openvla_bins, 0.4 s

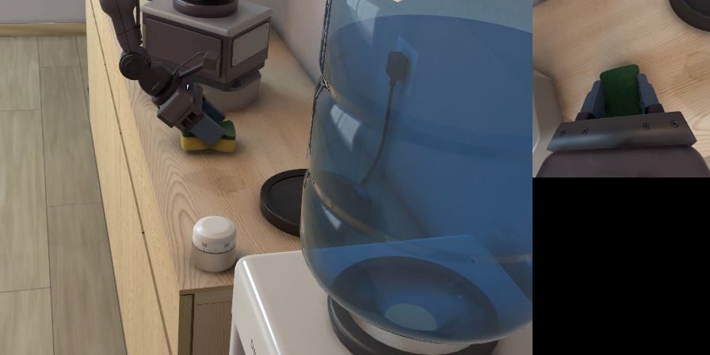R -94 -91 1397, 71 58 39, 5 52 -85, 48. Camera 688, 8 -85 -52

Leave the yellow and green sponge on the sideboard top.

126 130 132 128 128 128 126
